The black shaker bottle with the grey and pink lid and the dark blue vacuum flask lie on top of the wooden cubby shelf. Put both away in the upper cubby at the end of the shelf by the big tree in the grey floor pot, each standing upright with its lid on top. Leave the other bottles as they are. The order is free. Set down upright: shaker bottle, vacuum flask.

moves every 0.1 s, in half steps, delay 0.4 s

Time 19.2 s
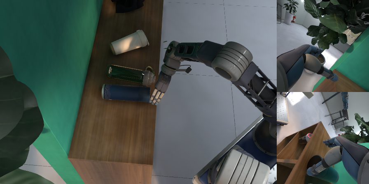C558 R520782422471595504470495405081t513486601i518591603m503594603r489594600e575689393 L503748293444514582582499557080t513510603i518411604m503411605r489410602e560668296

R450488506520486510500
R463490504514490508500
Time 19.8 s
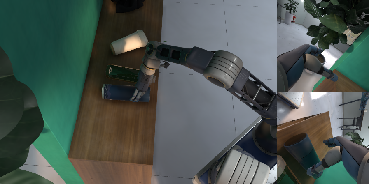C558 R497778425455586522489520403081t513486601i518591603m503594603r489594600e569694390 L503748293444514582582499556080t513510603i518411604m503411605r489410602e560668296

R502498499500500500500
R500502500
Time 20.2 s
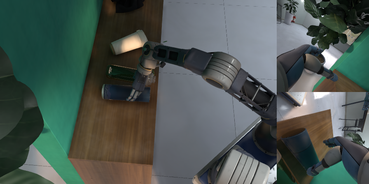C558 R494777426453585524491523403081t513486601i518591603m503594603r489594600e568695389 L503748293444513582582499557080t513510603i518411604m503411605r489410602e560668296

R473552513
R473554513t499503502i500497501m500495502r500495502
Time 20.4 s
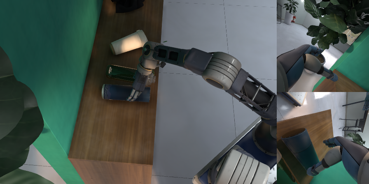C558 R494777425453585524491523403081t513486601i518591603m503594603r489594600e569695389 L503748293444513582582499557080t513510603i518411604m503411605r489410602e560668296

R476548511t500505502i500496502m500498501
R480538511t500513504i500492503m500495501r500493502
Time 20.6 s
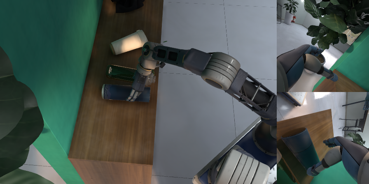C558 R493779426453585524491523403081t513486601i518591603m503594603r489594600e567697390 L503748293444514582582499557080t513510603i518411604m503411605r489410602e560668296

R485526508t500504501i500499500m500499500
R490516505t500510502i500495501m500496500
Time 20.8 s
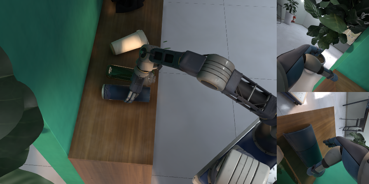C558 R490785427453585524491523403081t513486601i518591603m503594603r489594600e564702392 L503748293444514582583499556080t513510603i518411604m503411605r489410602e560668296

R495508503t500520502i500489502m500493501r500496500
Rt500498500i500502500m500497501r500499500
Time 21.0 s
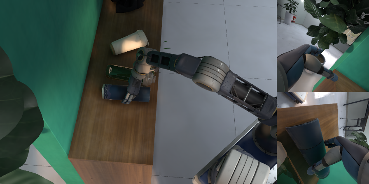C558 R487791429453585524491523403081t513488603i517587605m503591605r490591601e562708394 L503748293444514582583499556080t513510603i518411604m503411605r489410602e560668296

Rt500494499m500499500
Rt500497500m500496500r500495500
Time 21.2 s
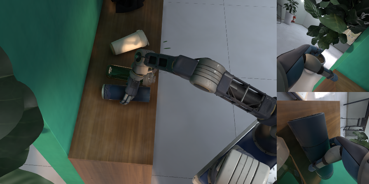C558 R485794430453585524491523403080t513495605i517584606m503589605r490587602e560711396 L503748293444514582583499556080t513510603i518411604m503411605r489410602e560668296

Ri500501500r500495500
Rt500502501m500495500r500496500
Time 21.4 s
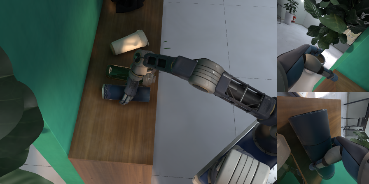C558 R484795430453585524491523403074t513498605i517582606m503586605r490586602e560712396 L503748293444513582582499556080t513510603i518411604m503411605r489410602e560668296

Rt500501500m500495500r500495500
Rm500495500
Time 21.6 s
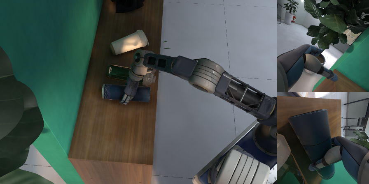C558 R484795430453585524491523403080t513493604i518587605m503585606r490585602e560712396 L503748293444513582582499557080t513510603i518411604m503411605r489410602e560668296

Rt500506502i500496501m500499500r499500500
Rt500520504i500489503m500496500r500498500
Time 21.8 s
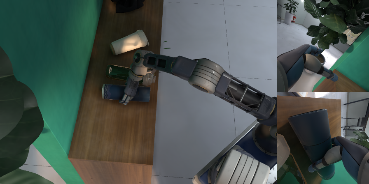C558 R484795430453585524491522403079t513493604i517587605m503582605r490581602e560712396 L503748293444514582582499557080t513510603i518411604m503411605r489410602e560668296

Rt500531503i500484503m500492500r500496500
Rt501533501i500483502m500490499r501494500
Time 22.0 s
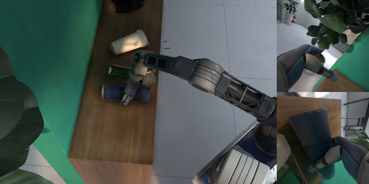C558 R484795430453585524491523403080t512491604i517588605m503580605r490580602e560713396 L503748293444514582583499556080t513510603i518411604m503411605r489410602e560668296

Rt502531501i500484502m500490499r501494500
Rm500489499r501493500
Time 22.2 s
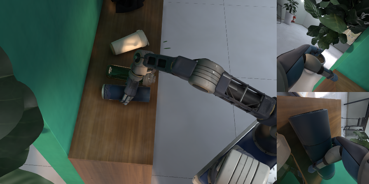C558 R484795430453585524491523403079t513492604i517587605m503579605r489579602e560713396 L503748293444513582583499556080t513510603i518411604m503411605r489410602e560668296

Rr500492500
hold
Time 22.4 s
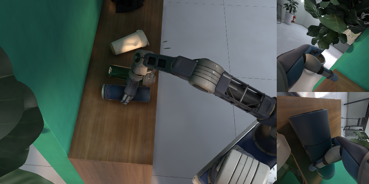C558 R484795430453585524491523403071t512497605i517583606m503579605r489579602e560712396 L503748293444513582582499557080t513510603i518411604m503411605r489410602e560668296

R502492499
R502476499
R504456499t500527500r501494501
R509444498498502501500
R520436498492508500500
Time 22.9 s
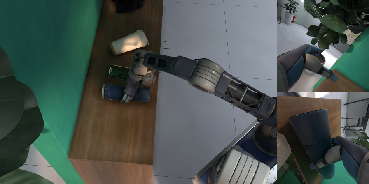C558 R484795430453585524491523403068t512499606i517581606m503579605r489578602e560712396 L503748293444513582583499556080t513510603i518411604m503411605r489410602e560668296

R530432499486514498500t498527500r500493500
R534434498484516497500
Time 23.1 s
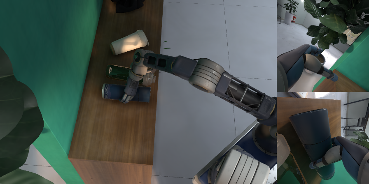C558 R484794430453585524491523403068t514499606i517581606m503579605r489578602e560712396 L503748293444513582582499556080t513510603i518411604m503411605r489410602e560668296

R534444498484516497500
R526460497488510498500
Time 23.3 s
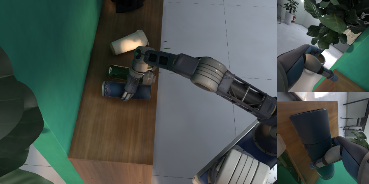C558 R485788430453585524491522403067t514500606i517581606m503579605r490578602e562708395 L503748293444513582583499556080t513510603i518411604m503411605r489410602e560668296

R511480499494504500500t497526500i500488502m501489499
hold
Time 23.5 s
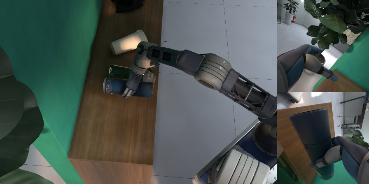C558 R488781430454586522486517403067t514500606i517581606m503579605r490578602e565703395 L503748293444513582583499556080t513510603i518411604m503411605r489410602e560668296

hold
R502496499
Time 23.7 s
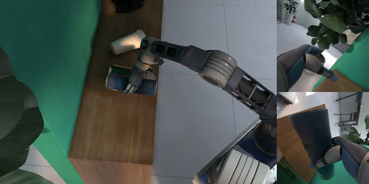C558 R492775430457588519480511403067t514500606i517581606m503579605r489578602e568698394 L503748293444513582583499556080t513510603i518411604m503411605r489410602e560668296

R512496495498504499500
R528496490490508497500
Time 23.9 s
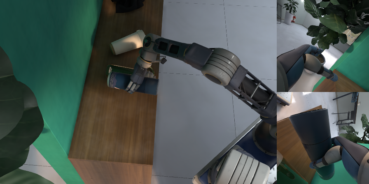C558 R493773430457588518478509403068t514500606i517581606m503579605r489578602e569697394 L503748293444513582582499557080t513510603i518411604m503411605r489410602e560668296

R547494483483514495500
R561494479478518496500e524468490
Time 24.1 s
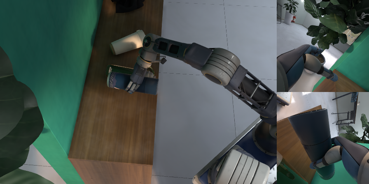C558 R493773430457588518478509403068t513499605i518581606m504578605r489578602e569697395 L503748293444513582583499556080t513510603i518411604m503411605r489410602e560668296

R568496475476520495500
R573496474473520492500
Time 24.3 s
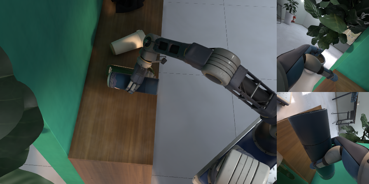C558 R494773429457589518477508403068t512499605i518581606m504578605r489578602e569696394 L503748293444513582583499556080t513510603i518411604m503411605r489410602e560668296

R577494473471522491500
R579496474471522493500
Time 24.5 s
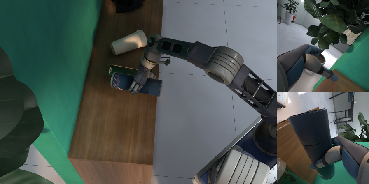C558 R499773428460590514472503404068t512499605i518581606m504578605r489578602e572693394 L503748293444513582583499556080t513510603i518411604m503411605r489410602e560668296

R577498473473522494500
R575498474473522492500
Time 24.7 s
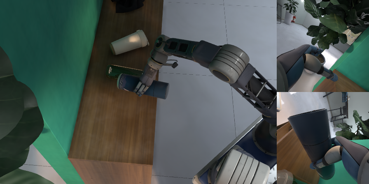C558 R506773425462592509465495407068t512499605i518581606m504578605r489578602e575689392 L503748293444513582582499557080t513510603i518411604m503411605r489410602e560669296

R568500475471524491500
R563506477471524493500
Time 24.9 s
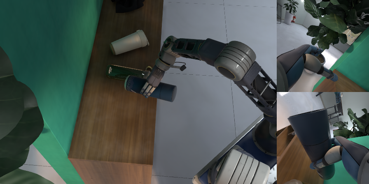C558 R514772422465594502457486411068t512499605i518581606m504578605r489578602e579685392 L503748293444513582583499556080t513510603i518411604m503411605r489410602e560668296

R557510477473524494500
R552514480473524494500
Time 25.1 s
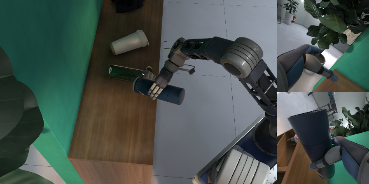C558 R523773418467594495449478417068t512499605i518581606m504578605r489578602e583682393 L503748293444513582583499556080t513510603i518411604m503411605r489410602e560669296

R545518482473524494500
R539522482475524494500
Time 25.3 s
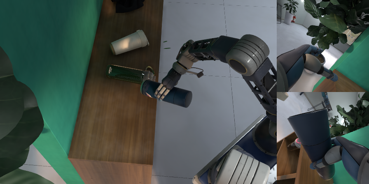C558 R530773415469594488441471425068t512499605i518581606m504578605r489578602e586679393 L503748293444513582583499556080t513510603i518411604m503411605r489410602e560668296

R532528485475524494500
R527532487475524494500t500527501i499489502m499490500r501493500e479524521
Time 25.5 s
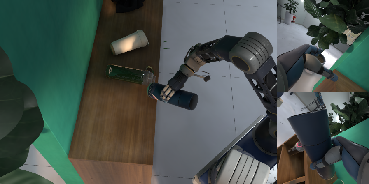C558 R536774413470593480434465434068t512499605i518581606m504578605r489578602e588678394 L503748293444514582583499556080t513510603i518411604m503411605r489410602e560669296

R520534489475526494500
R514538489475526494500
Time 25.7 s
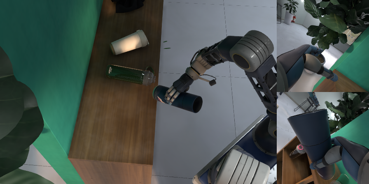C558 R541776411470591473427460444068t512499605i518581606m504578605r489578602e589679396 L503748293444514582583499556080t513510603i518411604m503411605r489410602e560669296

R507544492475526494500i500487502m500491499r501496500
R500548494476528495500
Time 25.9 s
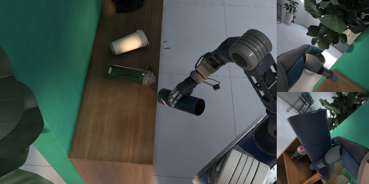C558 R545780409469589468422456456068t512499605i518581606m504578605r489578602e588680399 L503748293444514582583499556080t513510603i518411604m503411605r489410602e560668296

R497550495476528495500
R493552496476528495500
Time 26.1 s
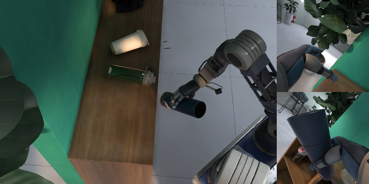C558 R547784407467586462417454468070t511498605i517583606m503578606r490577602e585683401 L503748293444514582583499556080t513510603i518411604m503411605r489410602e560668296

R491552495476528495500
R491554495476528495500e469564526
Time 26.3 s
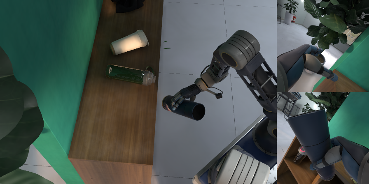C558 R547789406465583457413454481070t511497605i517582606m503577606r490577602e582688405 L503748293444514582583499556080t513510603i518411604m503411605r489410602e560668296

R491554495476528497500
R491554495478528497500
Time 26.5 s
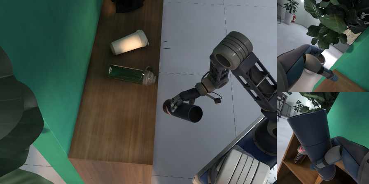C558 R547794406462580454411454495069t511498605i517581606m503578606r490578602e579693409 L503748293444514582583499556080t513510603i518411604m503411605r489410602e560668296

R491552495478528496500t501528501i500489502r500494501
R491552495476526495500
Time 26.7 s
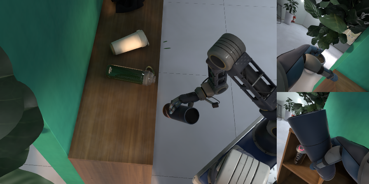C558 R545800405458576451410456508069t511498605i517581606m503578606r490578602e576700412 L503748293444514582583499556080t513510603i518411604m503411605r489410602e560668296

R491554495476528495500
R493554496476528495500e487566517
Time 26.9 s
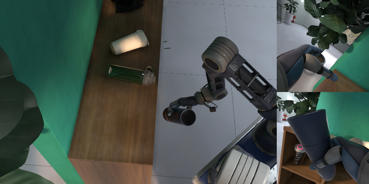C558 R544807405454572449411459522069t511498605i517581606m503578606r490578602e573707415 L503748293444514582583499556080t513510603i518411604m503411605r489410602e560668296

R492552493476528495500
R491554495476528495500
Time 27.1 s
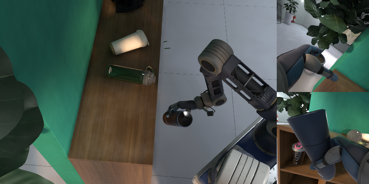C558 R543813404449569448414463535069t511498605i517582606m503578606r490578602e571714418 L503748293444514582583499556080t513510603i518411604m503411605r489410602e560668296

R491554495476528495500
R491554495476528495500
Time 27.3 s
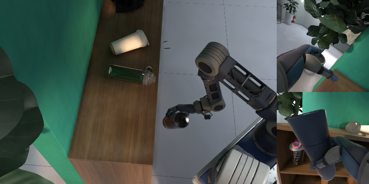C558 R541819404445565447417468547070t511498605i517583606m503578606r489578603e570721421 L503748293444514582583499556080t513510603i518411604m503411605r489410602e560668296

R492550493478526496500t502527501i499487502
R493544496480524496500
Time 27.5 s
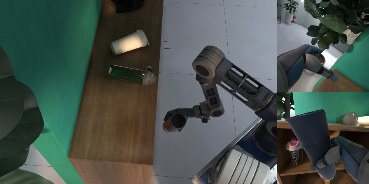C558 R540825403441561447422474558070t511498605i517583606m503578606r489578603e568728423 L503748293444514582583499556080t513510603i518411604m503411605r489410602e560668296

R493536496484520497500
R495530496488516498500e499534502
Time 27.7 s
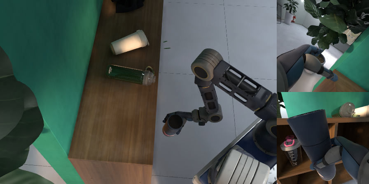C558 R539831403436557448429482568070t511498605i517583606m503578606r489578603e568735425 L503748293444514582583499556080t513510603i518411604m503411605r489410602e560668296

R499520498490510499500e498524499
R501506498496504499500
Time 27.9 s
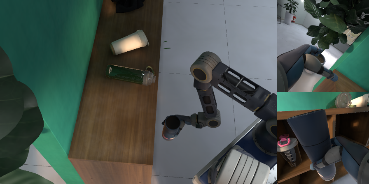C558 R538837402432554450436489576070t511498605i517583606m503578606r489578603e569741427 L503748293444514582583499556080t513510603i518411604m503411605r489410602e560668296

hold
hold
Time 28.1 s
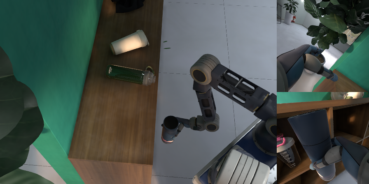C558 R536841402429551452442495581069t512498605i516581606m502578606r489578603e569746428 L503748293444514582583499556080t513510603i518411604m503411605r489410602e560668296

hold
R479494502497500503500
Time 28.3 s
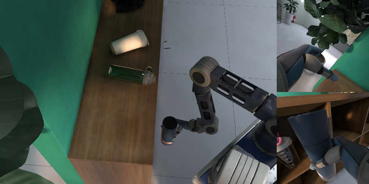C558 R536844402427550453446498584069t512498605i516581606m502578606r489578603e569749428 L503748293444514582583499556080t513510603i518411604m503411605r489410602e560668296

R453494503496500505500
R436496504
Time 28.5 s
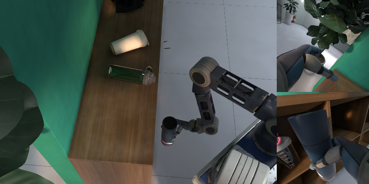C558 R536844402427550454446499584069t512498605i516581606m502578606r489578603e569749428 L503748293444513582583499556080t513510603i518411604m503411605r489410602e560668295

R427496505
R421498505
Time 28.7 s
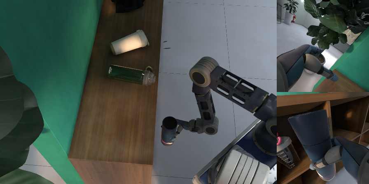C558 R536844402427550454446499584069t512498605i516581606m502578606r489578603e569749428 L503748293444513582583499556080t513510603i518411604m503411605r489410602e560668295

R421498505
R427498507t500527501i501490502
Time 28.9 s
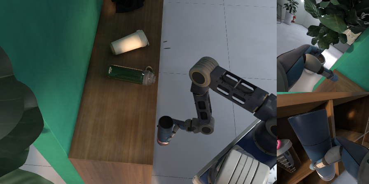C558 R529844402426548453446499584069t512498605i516581606m502578606r489578603e568749427 L503748293444513582582499557080t513510603i518411604m503411605r489410602e560668295

R436496506
R448498505
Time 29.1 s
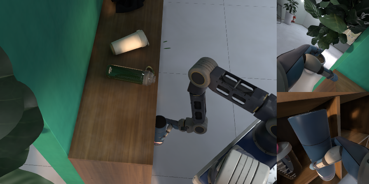C558 R521844403426548453446499584069t512498605i516581606m502578606r489578603e567747425 L503748293444514582582499556080t513510603i518411604m503411605r489410602e560668295

R459500504
R475508501
